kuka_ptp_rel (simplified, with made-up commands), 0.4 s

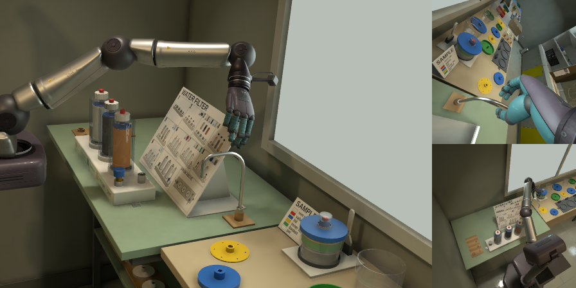R joints 10 59 -48 35 1 90 59, 584 -359 249, -24 5 -97, -20 -98 -1, 26, tips 15 26 124, 24 67 126, 6 67 126, -10 40 66, -21 39 60. Torso joints 626. Base. Camera -117 -1527 744, 45 82 -35, 89 -45 8

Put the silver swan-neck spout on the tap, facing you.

PTP_REL {A1 -0.36, A2 0.72, A3 -0.28, A4 0.94, A5 -0.03, A6 -0.47, A7 1.80}
GRIP(26.8)
